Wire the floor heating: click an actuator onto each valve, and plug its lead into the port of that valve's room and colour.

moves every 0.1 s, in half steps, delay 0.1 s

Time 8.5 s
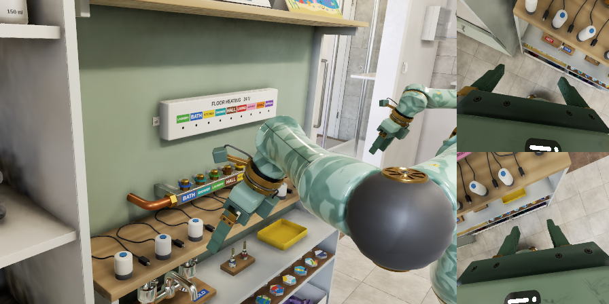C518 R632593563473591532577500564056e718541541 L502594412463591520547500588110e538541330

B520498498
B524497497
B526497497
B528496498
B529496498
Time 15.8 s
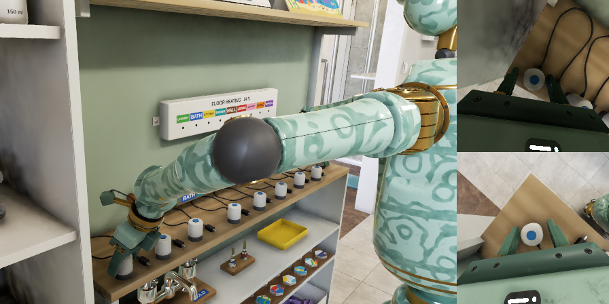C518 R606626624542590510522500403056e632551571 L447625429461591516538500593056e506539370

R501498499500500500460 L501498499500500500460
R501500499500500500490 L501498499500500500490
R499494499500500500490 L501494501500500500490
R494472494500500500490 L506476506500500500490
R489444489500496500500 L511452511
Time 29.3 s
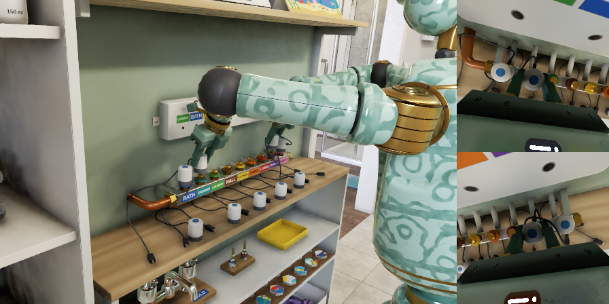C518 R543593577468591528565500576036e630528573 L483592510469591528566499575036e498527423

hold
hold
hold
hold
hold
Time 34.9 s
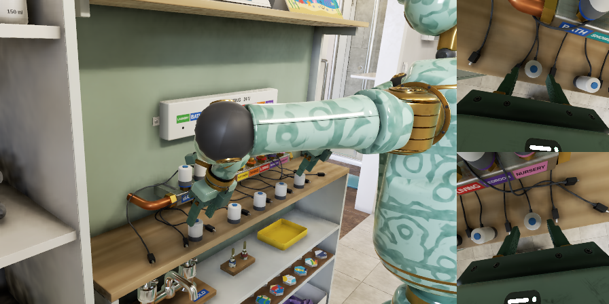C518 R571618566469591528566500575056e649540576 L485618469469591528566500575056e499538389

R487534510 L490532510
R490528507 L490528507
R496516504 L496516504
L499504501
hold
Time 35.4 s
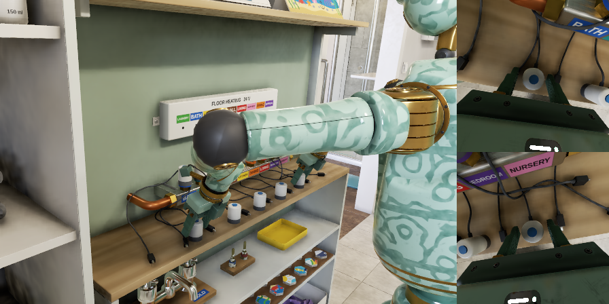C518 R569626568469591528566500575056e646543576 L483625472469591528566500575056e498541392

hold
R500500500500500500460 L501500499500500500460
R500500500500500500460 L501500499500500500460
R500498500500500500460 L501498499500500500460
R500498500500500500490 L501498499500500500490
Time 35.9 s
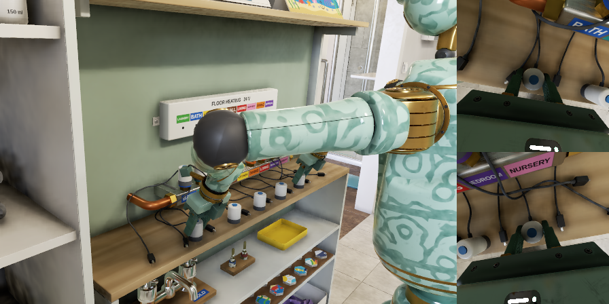C518 R569626568469591528566500575036e646544576 L483625471469591528566500575036e498541392

R503494497500500500490 L500494500500500500490
R511476483500500500490 L503472503500500500490
R520454466 L508444509
R519432451 L517420520
R510420442 L525414534
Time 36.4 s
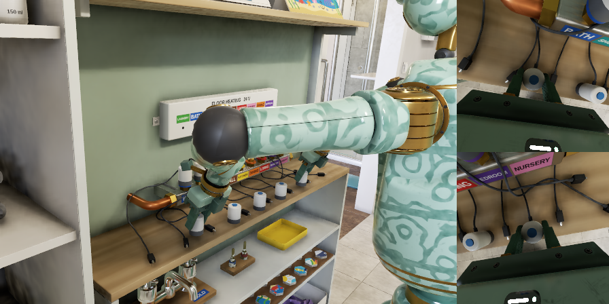C518 R571621565469591528566500575036e648541576 L484619472469591528566500575036e498538391

R483418443 L535424552
R456422450 L545440568
R437428456 L549450578
R429434466 L552458581
R425446487 L552460581
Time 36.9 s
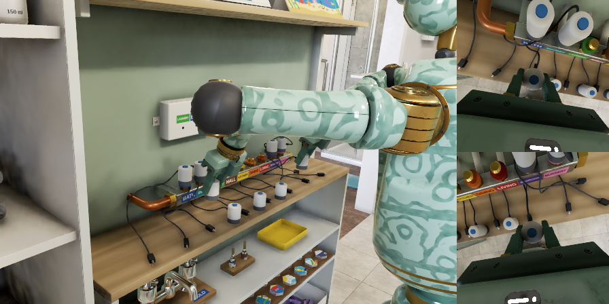C518 R564600551469591528566499575036e638530575 L494601487469591527566500575036e496530404

R425462512 L548462582
R431482532 L528468585
R439494544 L505476582
R443500548 L479486572
R445500549 L460494556
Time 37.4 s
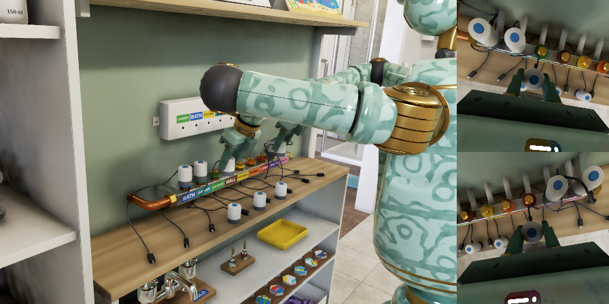C518 R545592556469591528566499575036e625526571 L503592509469591527566500575036e499526427

R450500544 L456498544
R462500535 L462500532
R479500521 L477500517
L491498506
R501498501
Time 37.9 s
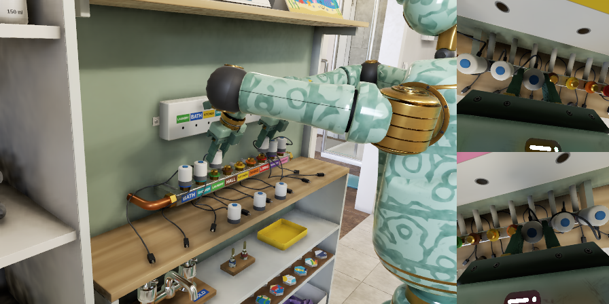C518 R533593566469591528566499575036e619528568 L493592521469591527566500575036e501527435

R501498501
hold
hold
hold
hold
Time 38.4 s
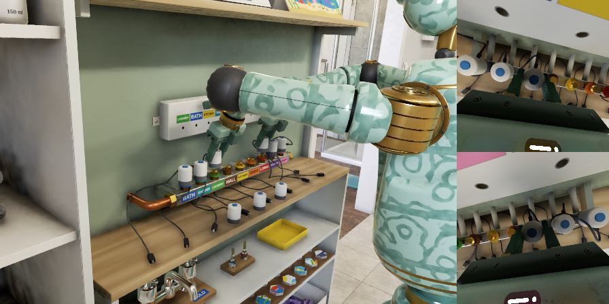C518 R533593566469591528566499575036e619528568 L493592521469591528566500575036e501528435

hold
hold
hold
hold
hold
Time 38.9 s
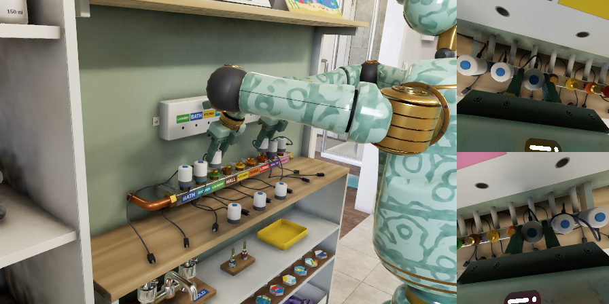C518 R533593566469591528566499575036e619528568 L493592521469591528566500575036e501528435

hold
hold
hold
hold
hold
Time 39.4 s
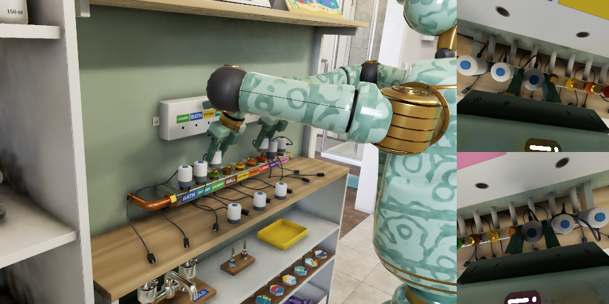C518 R533593566469591528566499575036e619528568 L493592521469591528566500575036e501528435

hold
hold
hold
hold
hold
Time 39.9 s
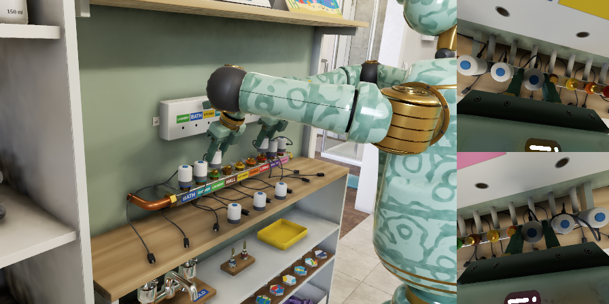C518 R533593566469591528566499575036e619529568 L493592521469591528566500575036e501528435

hold
hold
hold
hold
hold
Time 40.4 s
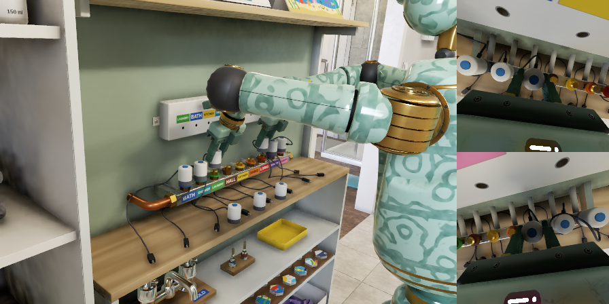C518 R533593566469591528566499575036e619529568 L493592521469591528566500575036e501528435

hold
hold
hold
hold
hold
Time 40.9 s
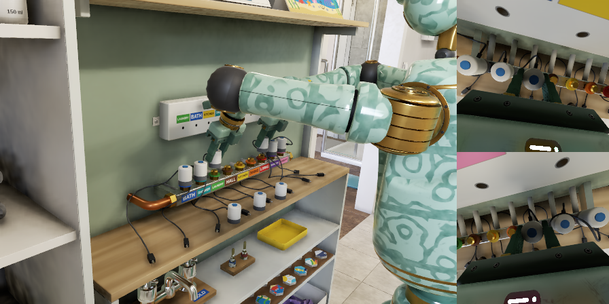C518 R533593566469591528566499575036e619529568 L493592521469591528566500575036e501528435

hold
R501510499 L501512499
R503522497 L503524497501500501500
R501528499 L503528497
R501526499 L501526499
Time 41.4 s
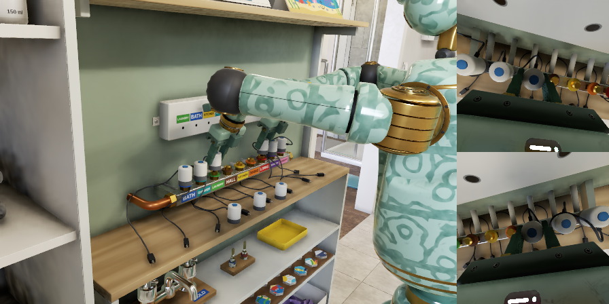C518 R533595566469591528566499575036e618530568 L493595521469591528566500575036e501529435

R501524499 L500522500
R501522499499500499500 L500522500
R500526500 L500528500499500499500
R500530500 L499532501
R500530500
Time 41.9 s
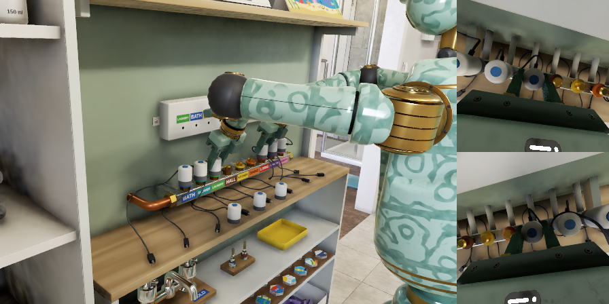C518 R533598566468590529566499575036e618532568 L493598521468590529566500575036e501531436

R500530500497500494500
hold
hold
R501512499 L500514500
R501498499497500497500 L501500499
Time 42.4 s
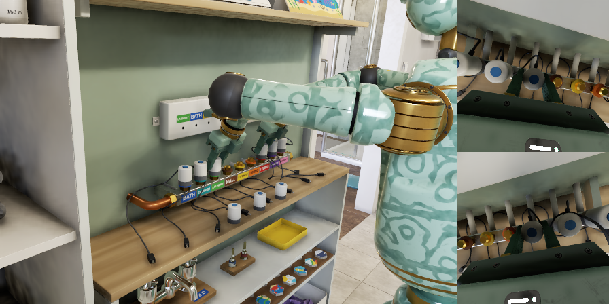C518 R533599566468590529566499575036e618532568 L493598521467590529566500575036e501531436

R501496499 L501496499
L501496499499500499500
hold
hold
R501496499500500500511
hold
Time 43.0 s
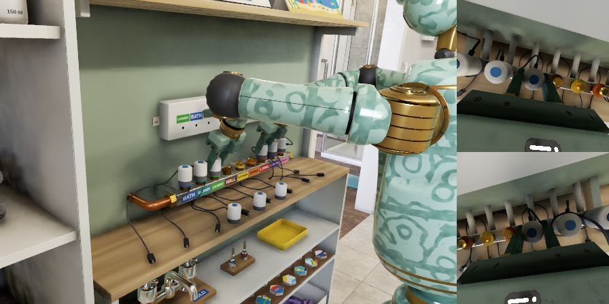C518 R533599566469591528566499575036e618532568 L493598521468591528566500575036e501531435

hold
hold
R513492490e507502504
R530480473
R551476455
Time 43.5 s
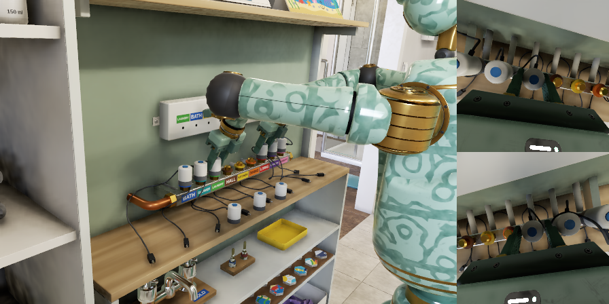C518 R533598565469591528566499575047e619532568 L493598521468591528566500575036e501531435

R568480438
R571500427
R562530421
R547556425
R533574434
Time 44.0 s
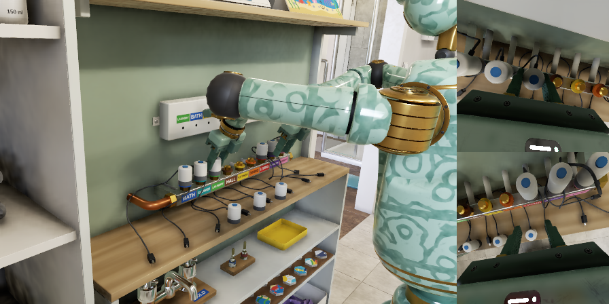C518 R549597549468591528566499575047e625529571 L493598521468591528566500575036e501531435

R517574452
R503562477
R496542496
R499520501
R500504500
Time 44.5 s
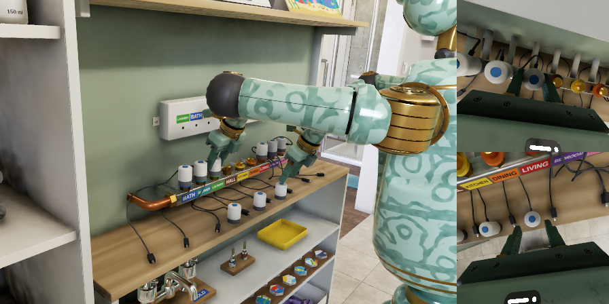C518 R553614539469591528566499575047e620538569 L493598521468591528566500575036e501531435

R500500500
hold
hold
hold
R496514504500500500509
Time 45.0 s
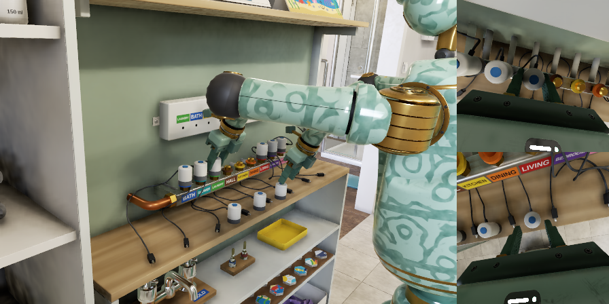C518 R552614540469591528566499575047e620539569 L493598521468591528566500575036e501531435

R490530507
R489538508
R487536510e496530493
R490532510e497528494
R491526508e497522494
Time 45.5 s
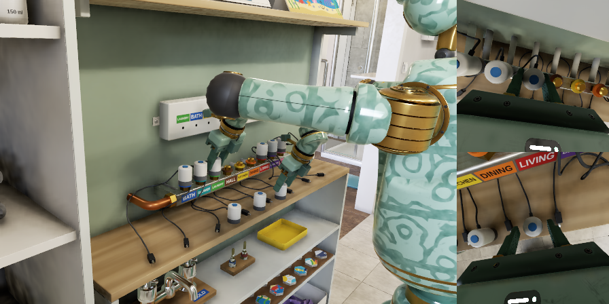C518 R549623542469591528566499575056e619544567 L493598521468591528566500575036e501531435

R496516504
hold
hold
R500498500
R500498500500500500460 L501496499500500500511
R501498499500500500460
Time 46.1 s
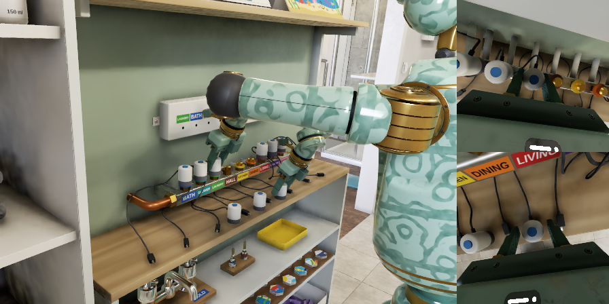C518 R549626543469591528566499575056e619547567 L493598521468591528566500575036e501531435

R501498499500500500460
R500498500500500500490 L501500499
R500494500500500500490 L503498497
R499470499501500501490 L517490486
R499440496 L531478472
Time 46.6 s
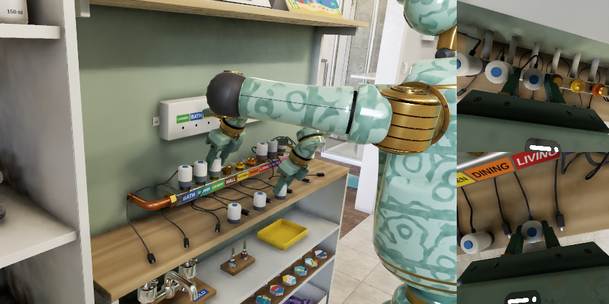C518 R549625543469591528566499575036e619546567 L493598520468591528566500575047e501530435

R494414494 L548474458
R484400496 L558480445
R470400496 L560496438
R458408497 L555516434
R443428511 L545538435
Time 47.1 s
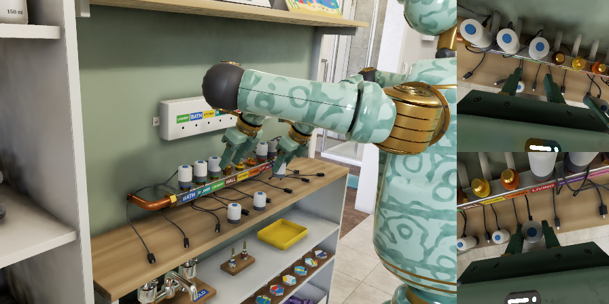C518 R544601542469591528566499575036e616530567 L507594507468590528566500575047e498526425

R435450528 L533556439
R436474541500500500500 L521566451
R440490545e477510486 L513566462
R452498542e479518487 L503556480
R463502534 L496542496
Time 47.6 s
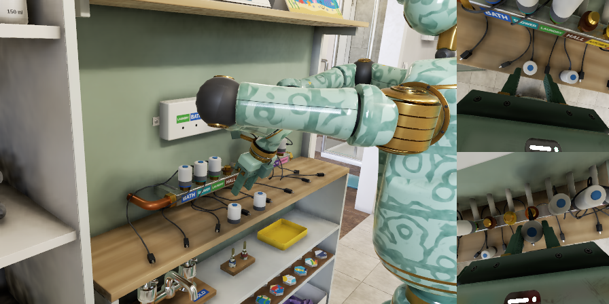C518 R529592550469591528566499575036e610528563 L513608494468590528566500575047e497532420

R477502520 L497522503
R491500508 L499506501
hold
hold
R501498499
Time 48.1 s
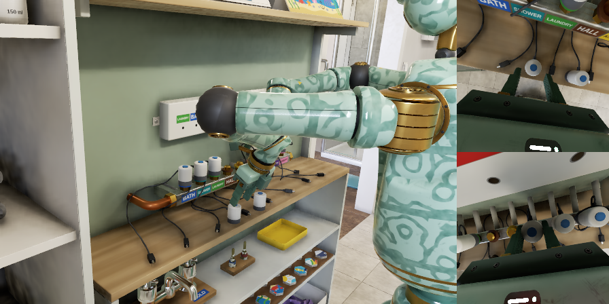C518 R523593555469591529566499575036e607530561 L512614494468591528566500575047e497536420

hold
L501500499
hold
hold
hold
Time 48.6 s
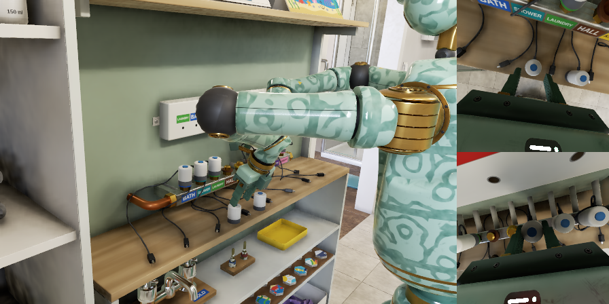C518 R523593555469591529566499575036e608530561 L513614494468591528566500575047e497536420

hold
hold
hold
hold
hold
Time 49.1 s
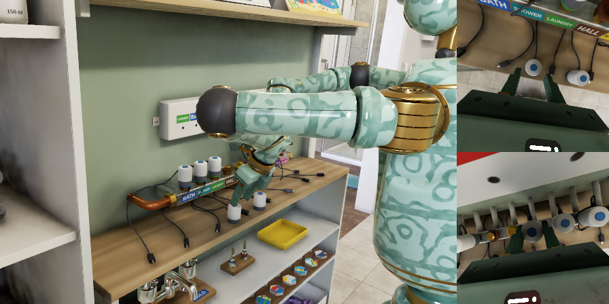C518 R523593555469591529566499575036e608530561 L513614494468591528566500575047e497536420

hold
hold
hold
hold
hold
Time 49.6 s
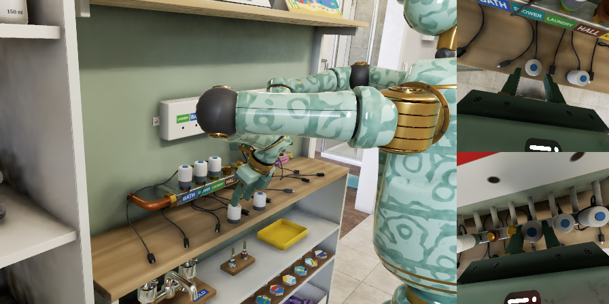C518 R523593555469591529566499575036e608530561 L513614494468591528566500575047e497536420

hold
hold
hold
hold
hold
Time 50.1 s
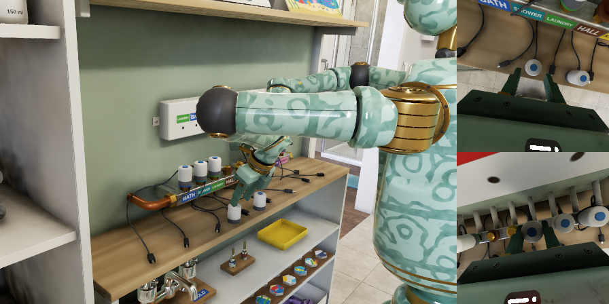C518 R523593555469591529566499575036e608530561 L513614494468591528566500575047e497536420

R500510500 L497510503500500500509
R500524500 L493520507
R500530500 L490528510
R500526500 L490528510
R501522499499500499500 L490528507
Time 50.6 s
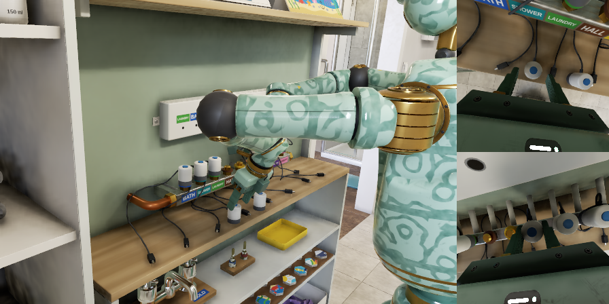C518 R523597555469591529566499575036e607532561 L511618495468591528566500575056e497538421

R501520499 L490526507500500500500
R500528500 L491524508
R500532500 L493520507
L493512504
hold
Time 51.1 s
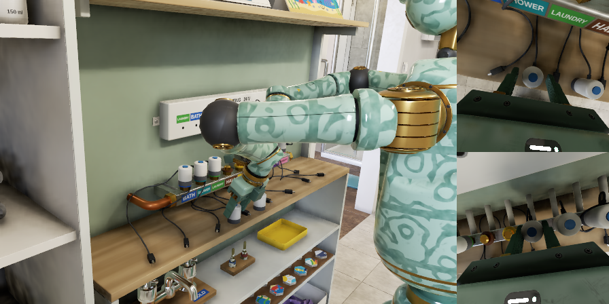C518 R523598555469590529566499575036e607534560 L509624497468591528566500575056e498543423

hold
L499500501
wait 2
L497502503
L494502503
L494502503
hold
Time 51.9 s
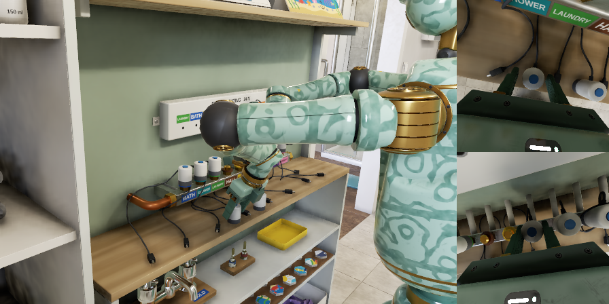C518 R523598555468590529566499575036e607534561 L509625497468591528566500575056e498543423

hold
R500514500 L497502503500500500460
R500498500 L497502503500500500460
R501496499499500499500 L499500501500500500460
L500500500500500500490
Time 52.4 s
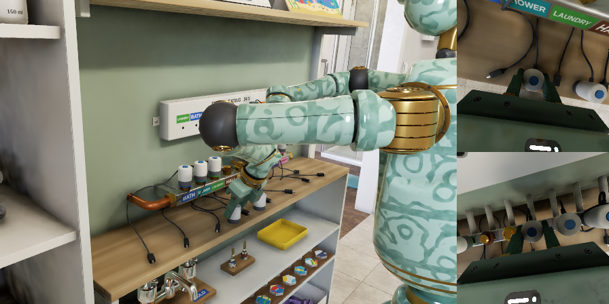C518 R523598555469591528566499575036e607533561 L508625498468591528566500575036e498543423

L501500499500500500490
L501500499500500500490
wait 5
L504498499
L506498497
R501494499
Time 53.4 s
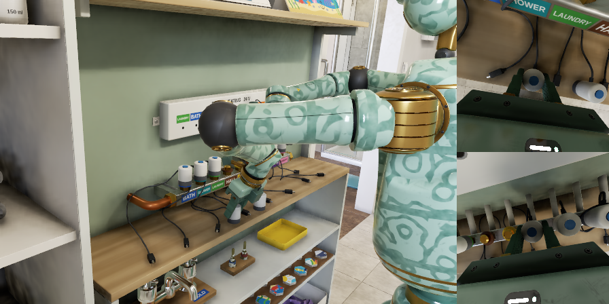C518 R523598555469591528566499575036e607533561 L508625498468591528566500575036e498543423

hold
hold
R501496499500500500511
hold
R501496499
hold
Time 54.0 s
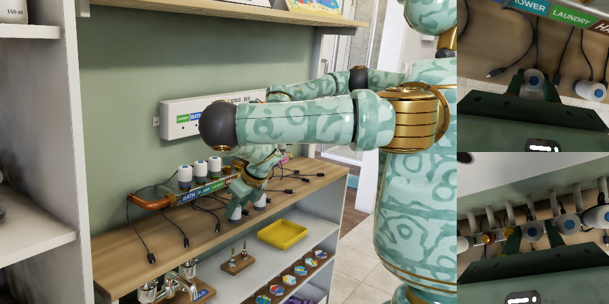C518 R523598555469591528566499575047e607533561 L509625498468591528566500575036e498543423

R510496493
R530484476
R550474459500502500500
R571474446499510499500
R585482452496526496500 L501490499
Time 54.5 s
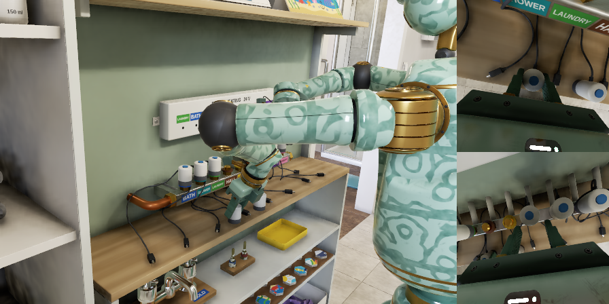C518 R530594549469591529567499574047e610530563 L509625498468591528566500575036e498543423

R588492480492554491500 L503466500
R582500509487578490500e516500510 L506438509
R573506523484588493500 L508418517
R568508531483590494500 L515410530
R565508534483588497500 L525414545
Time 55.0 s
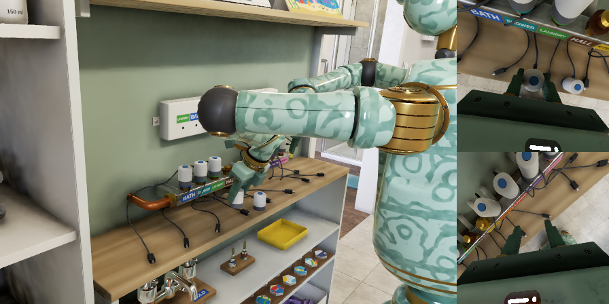C518 R553593549496595530599500515047e617528567 L511609501468591528566500575036e498533425

R562508534483588500500 L528426559
R562510534484588501500 L525438571
R562508534484586504500 L514448574
R562508534486586508500 L493462572
R561506533487586510500e579538523 L473476566
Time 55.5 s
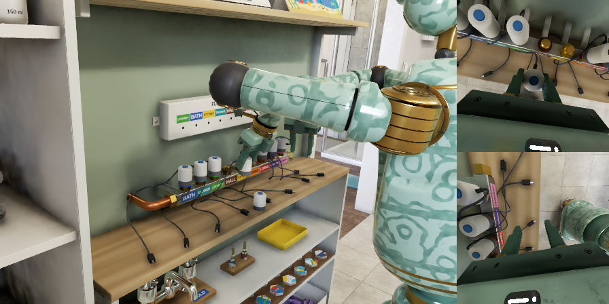C518 R569596558509599512579500438047e632534574 L514594519469591527566500575036e503525440

R561508533489586511500 L459488558
R561508533491586514500 L453498547
R561508533494586514500 L457500537
R555506530496580513500 L469500525
R544506524497564511500 L484500513
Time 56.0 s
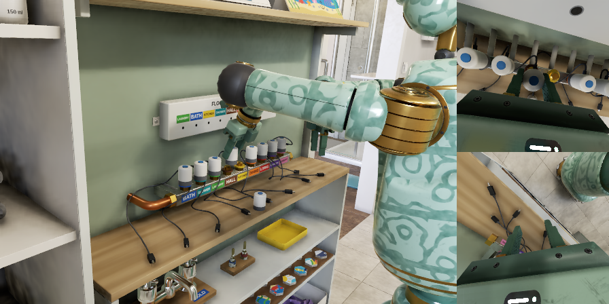C518 R584598566502600500518500402047e652542577 L505593531469591527566500575036e506527446

R531504517500544508500 L493500504
R516500507501520504500
hold
hold
hold
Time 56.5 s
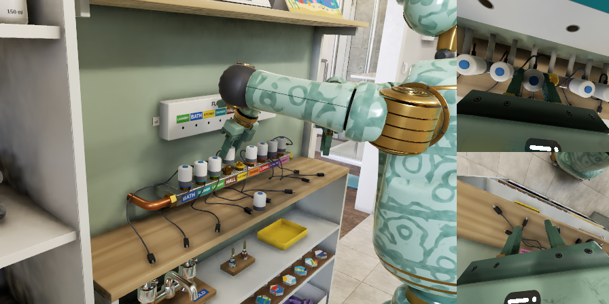C518 R589598569497600500492500400047e663544576 L503593532469591528566500575036e506527447

hold
hold
L501496499
hold
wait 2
L499510499
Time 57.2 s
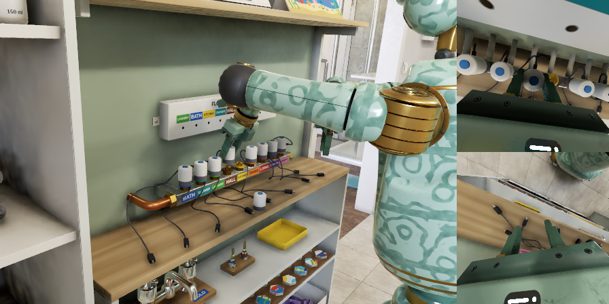C518 R589598569497600500492500400047e663544576 L503593532469591528566500575036e506527447

L500522497499500499500
L501528499
L501526499
L500524500
L500522500
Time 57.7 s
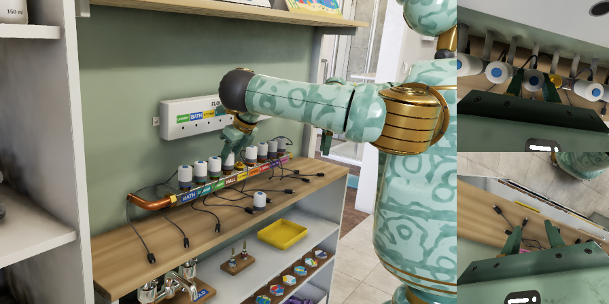C518 R589598569497600500492500400047e663544576 L503598532469591527566500575036e507530448

L500526500
R499502501 L500530500497500497500
L500532500
L500530500
hold
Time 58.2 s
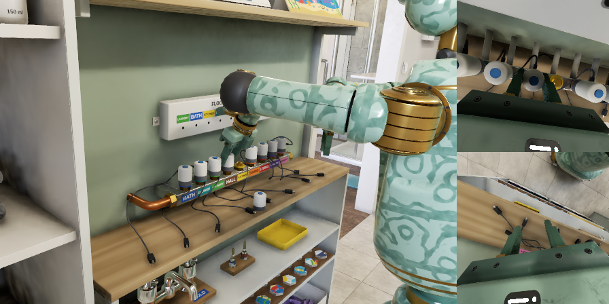C518 R589598568497600500492500400047e663544576 L503598532469591528566500575036e507531448

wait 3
R496502504
R494502506
hold
hold
L500514500
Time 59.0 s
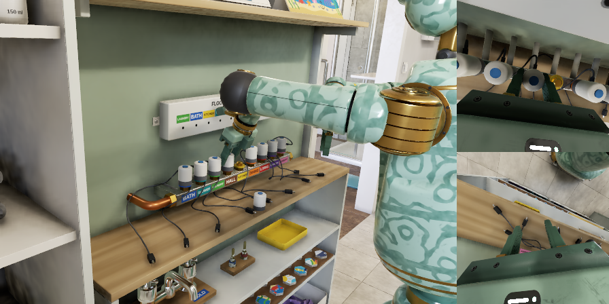C518 R589598569497600500492500400047e662544576 L503598532469591528566500575036e507531448

L501498499499500499500
L501496499
R501498499500502500500
R501498499
hold
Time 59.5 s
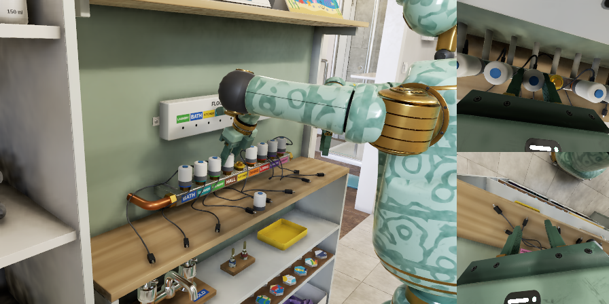C518 R589599569497600500491500400047e662544576 L503598532469591527566500575036e506531448

hold
hold
R503500497
R503500494
hold
hold
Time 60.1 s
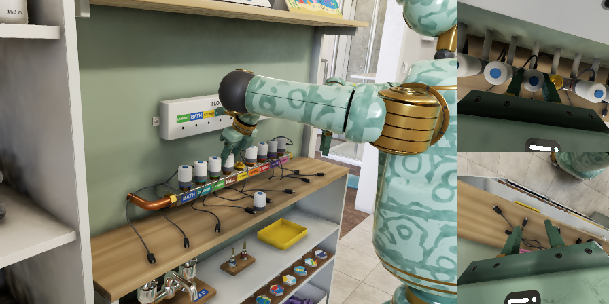C518 R589599569497600500491500400047e662544576 L503598532469591527566500575036e507530448

L501496499500500500511
Le499506496
hold
R501500499 L516492484
L534478469
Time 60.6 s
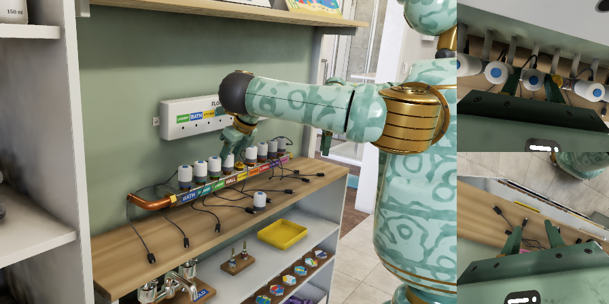C518 R589599569497600500491500400047e662544576 L503598532469591527566500575047e506531447

L555474451
L574480438
L585506441
L588538455
L582562472
